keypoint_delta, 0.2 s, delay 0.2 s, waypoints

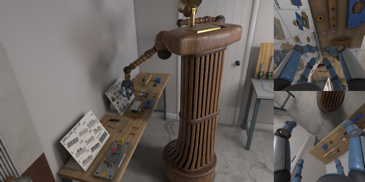R 436 664 2240, 0 100 0, -94 1 33, 195, tips 0 -110 179, 109 0 179, 0 109 179, -109 0 179. L -190 1036 1915, -10 99 -10, 96 12 24, 42, tips 0 31 179, 31 0 179, 0 -31 179, -31 0 179. Base. Camera 1195, -4 46 89, 100 8 0

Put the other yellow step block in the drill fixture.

R499500500502500502500500498 L530511593494499478501503527t500500500i499500500m500501500r500500500 B500500500
